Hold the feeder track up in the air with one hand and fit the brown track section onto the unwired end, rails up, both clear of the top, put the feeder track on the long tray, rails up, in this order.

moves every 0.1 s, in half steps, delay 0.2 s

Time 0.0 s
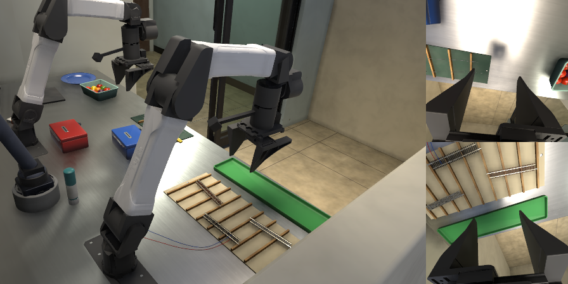C529 R526612431500600500434500575075 L429612543500600500434500575075

hold
R499500496500504502500 L505500491500504498500
R497502492499510504493 L515502478499510494494
R494504485501522506500 L530500456499518490500
R491506477501532508496 L548498432498528484496
R488506470501540510500 L558500417498536482500
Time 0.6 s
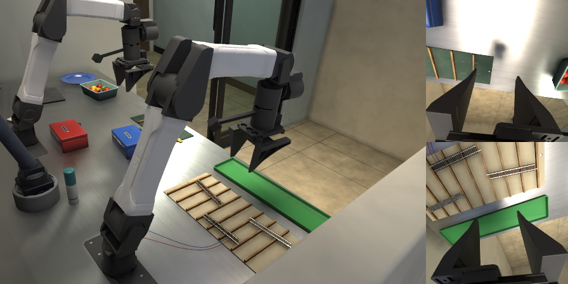C529 R526613429497600500441498581064 L432612537505600499440503580065

R488506470500542512495 L562504414499538480496
R488506470502542512500 L565506410499538480500
R490508470502542512495 L565506408499538480496
R488510470502542512500 L565508408497538479500
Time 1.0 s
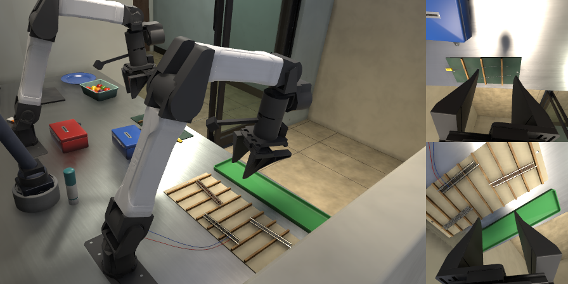C529 R524614424491600502461495592059 L442612523515599496459510591061

R488510472500542512496 L564512412497538479496
R486510472500542512500 L566512412499538478500
R487510474502542512495 L564510412499538478497
R487510474502542512500 L564506412499538480500
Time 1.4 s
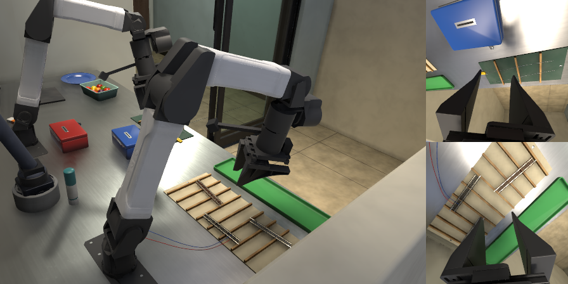C529 R522616418484599505488493599050 L455615506526596490484515598053

R489510476502542512495 L564506412497538479496
R489510474500542512500 L569504410497538479500
R489510474500542512496 L571500411497538479496
R489510474501542510500 L571500411499538480500
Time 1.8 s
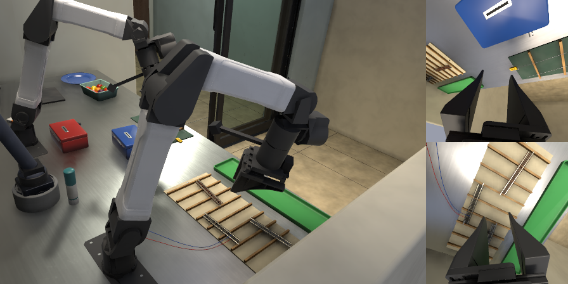C529 R519618413478597511515492599040 L467616490535592481510517598046

R489510476503542510500 L569504406499538480496
R491512475502542512500 L569510406499538480500
R491514475502542512500 L567512404497538479497
R492518473500542512500 L569512404497540479500
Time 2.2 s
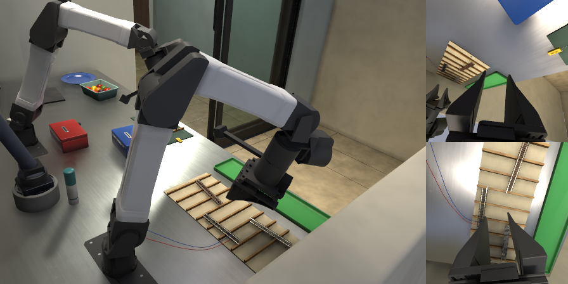C529 R517621407475595518544494590036 L481617471541586469538514591035

R492518473500542512500 L569512408497538479500
R491520477501538510500 L569514410499538480500
R491520481503534508500 L565516408499538480500
R492522487501526506500 L563518406499538480500
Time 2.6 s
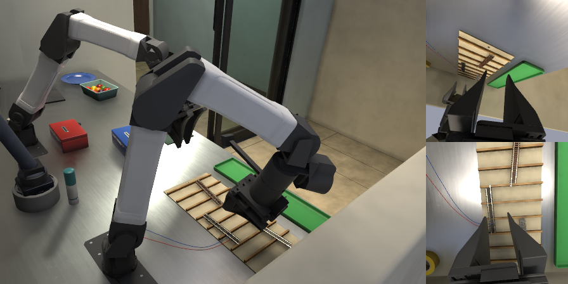C529 R516624402473593524564498577036 L492618455543580459558510581035

R497522492501516504500 L559518405497538479500
R501516496502510502500 L554520416496536481500
R500508498 L546520430498530484500
L531522448500522488500
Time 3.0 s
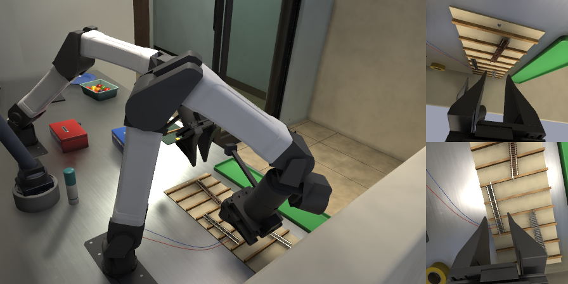C529 R515628400474592528572500569036 L503622439542574448576502565035

L520522468499514494500
L509518481
L503512490500504500500
hold
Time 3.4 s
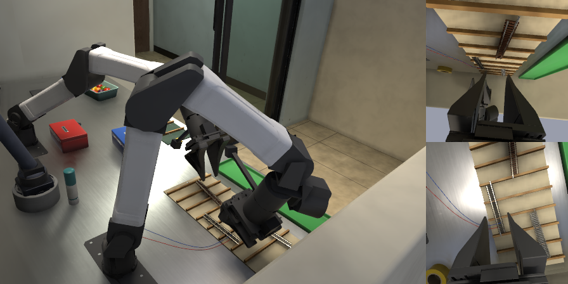C529 R515628400473592528573500568036 L508625431541571443582498557035

hold
R499502504500500500497 L498504500500502500497
R495510505498496500500 L497512504499502504497
R489520507496492499500 L497522506499500506500
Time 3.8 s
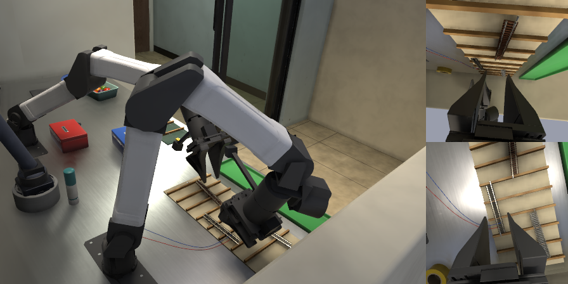C529 R514628400473592528573500569033 L508625431541571443583498556032

R487532508494490499500 L497530508497498508500
R487540508494490499500 L497540510497498508500
R489542507494492499500 L497544510
R492542503 L497542506499500504500
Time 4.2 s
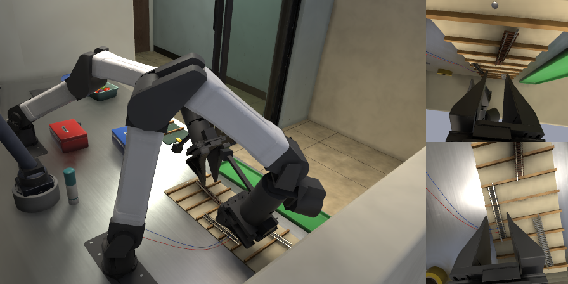C529 R512634402472593524568502573033 L508631433538572443582502557032

R496534501496498499500 L499532504
R500526500 L504520501
hold
L502508500498500502500
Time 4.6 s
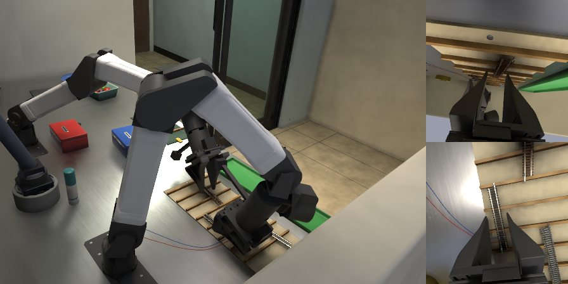C529 R511640402472593522567503575033 L508637434537573443582503557032

R500504500
L500502500
L498500500500500500500
hold
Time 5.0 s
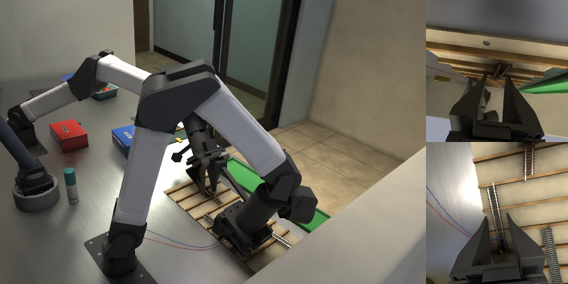C529 R511640402472593522567503575033 L508637434537573442582504557032

hold
R502502500500500500494 L502500502500500500495
hold
R502504500 L500500500500500500496
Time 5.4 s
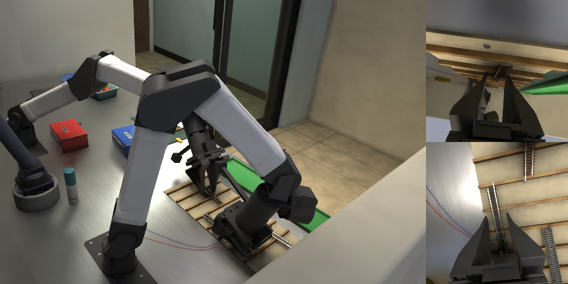C529 R511640402472593522567503575031 L508637434537573443582504557027

R502504500500500500496 L498504502
L500504502500500500494
R500504500498500500494 L500502500
L498502502500500500494
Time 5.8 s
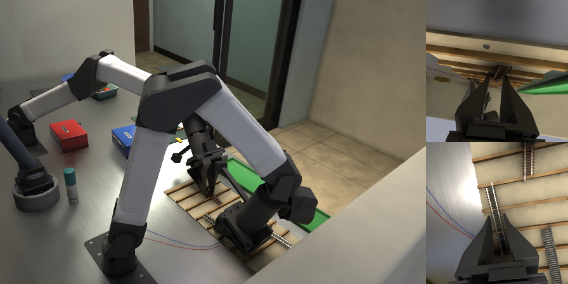C529 R511640402472593522567503574017 L508638434537573442582503557017

R500504498498500500494
L498502500
hold
L498500502500500502495
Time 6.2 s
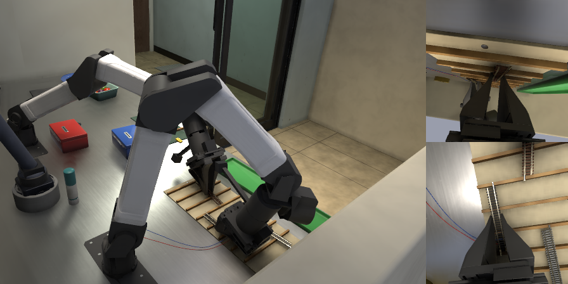C529 R511640402472593522567503574015 L508638434538573442582503557015

R500504498498500500494 L498502502500500502504
hold
hold
hold
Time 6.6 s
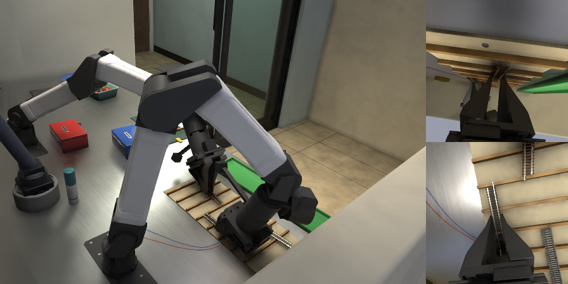C529 R511640402472593522567503574015 L508637434537573442582503557015

hold
hold
hold
hold
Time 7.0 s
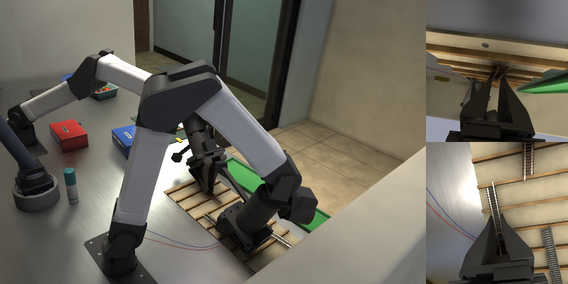C529 R511640402472593522567503574015 L508637434538573442582503557015

hold
hold
hold
hold
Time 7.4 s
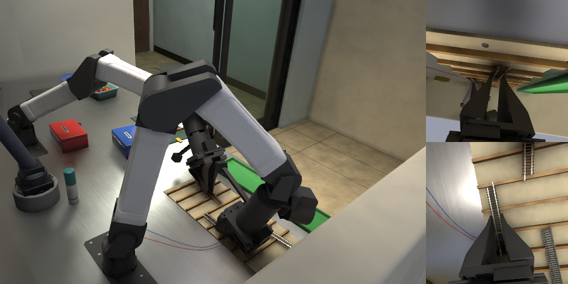C529 R511640402472593522567503574015 L508637434538573442582503557015

hold
hold
hold
hold
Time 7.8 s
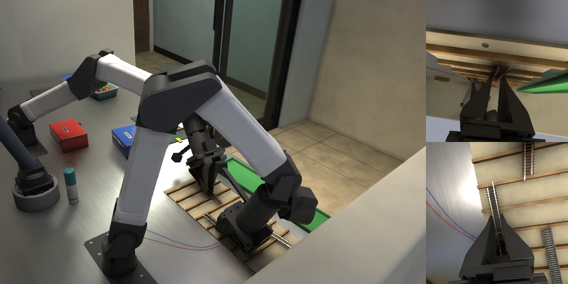C529 R511640402472593522567503574015 L508637434538573442582503557015

hold
hold
hold
hold
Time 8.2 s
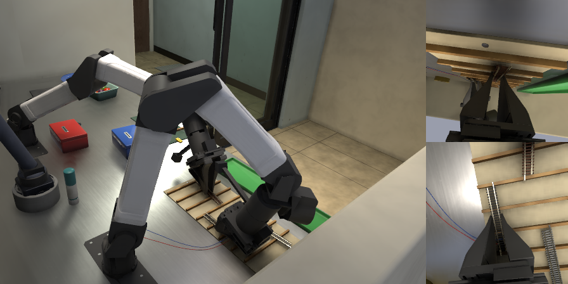C529 R511640402472593522567503574015 L508637434538573442582503557015

hold
R500484502 L496482499
R499460508 L490460499500498502500
R496428528 L471440504500494502500
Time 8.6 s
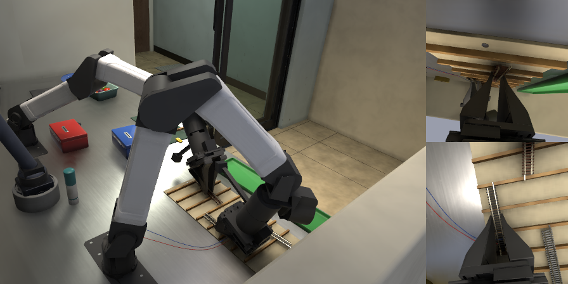C529 R511639403471593522567503575015 L508635434537573442582503557015

R492412547498502500500 L452424514500488500500
R488424561 L439432520502486500500
R485448563500504500500 L434452523502484500500
R487470555 L436470524502486500500
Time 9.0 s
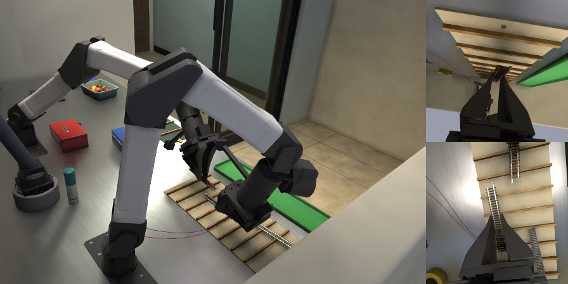C529 R510625412472594521567503574015 L499624436541573445578504563015

R489484539 L447480519500488500500
R493492521500502500500 L462488513500490498500
L473492508500492498500
L485494506
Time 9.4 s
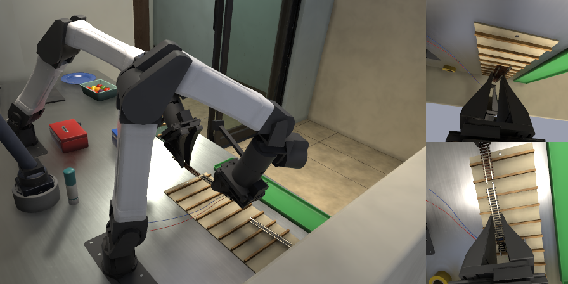C529 R508622418473594521568503573015 L489621440544574449573503568015

hold
hold
hold
hold
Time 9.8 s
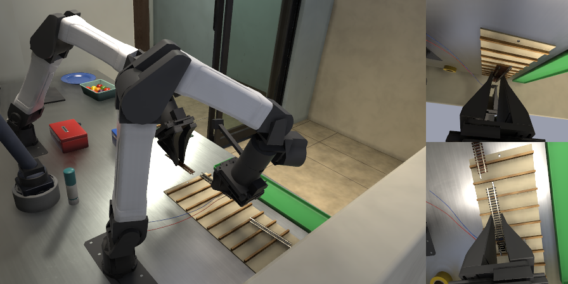C529 R508622418473594521568503573015 L488621440545574449573503569015

hold
hold
hold
hold
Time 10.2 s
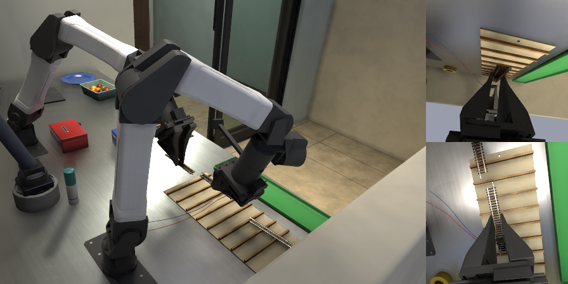C529 R508622418473594521568503573015 L488621440545574449573503569015

hold
hold
hold
hold
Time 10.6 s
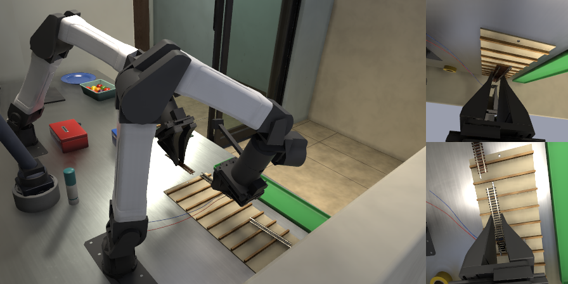C529 R508622418473594521568503573015 L488621440545574449573503569015

hold
hold
hold
hold
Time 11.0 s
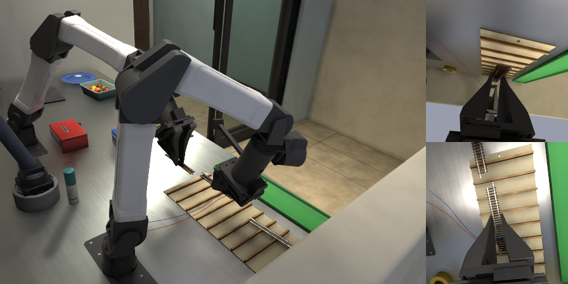C529 R508622418473594521568503573015 L488621440545574449573503569015

hold
L508496499
L516496498
L519496496498498500500
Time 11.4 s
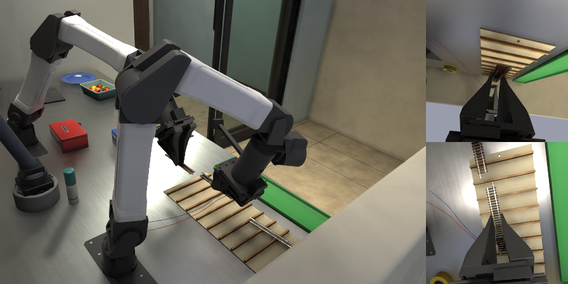C529 R508622418473594521568503573015 L488620440545574449573503569015

L516498498
L510500497
L506500499
L502502500
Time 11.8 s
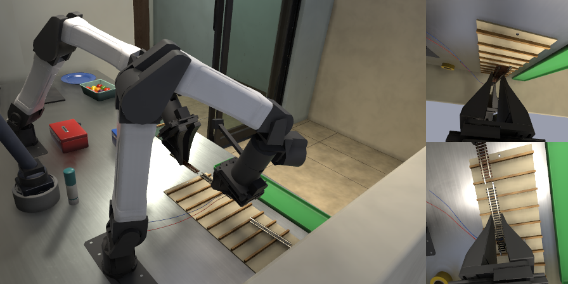C529 R508622418473594521568503573015 L491619440546573449572503569015

hold
hold
hold
hold
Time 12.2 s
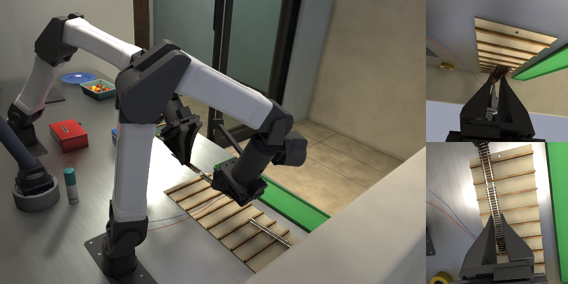C529 R508622418473594521568503573015 L492619440546573449572503569015

hold
hold
hold
hold
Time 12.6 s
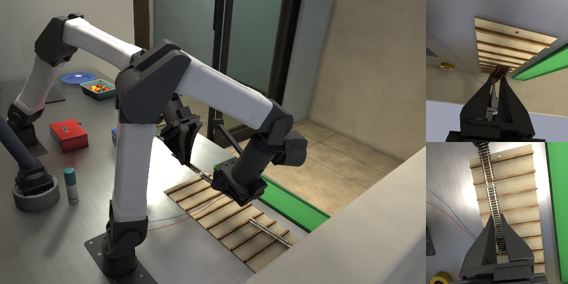C529 R508622418473594521568503573015 L492619440546573449572503569015

L498504500497500504500
hold
L498502500497500504500
L498502498497500504500
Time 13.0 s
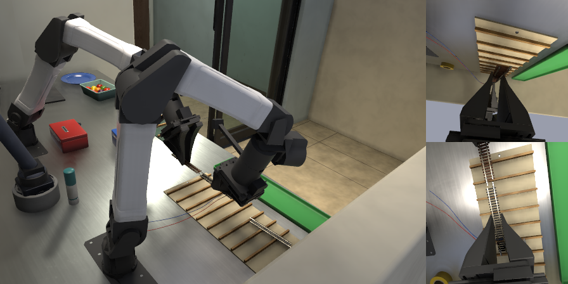C529 R508622418473594521568503573015 L492619440545573449572504569015

hold
hold
hold
hold
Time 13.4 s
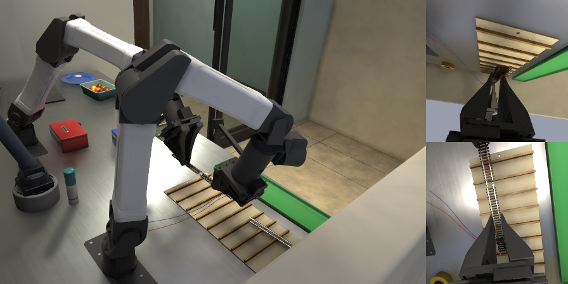C529 R508622418473594521568503573015 L492620440545573448572505569015

hold
hold
hold
hold
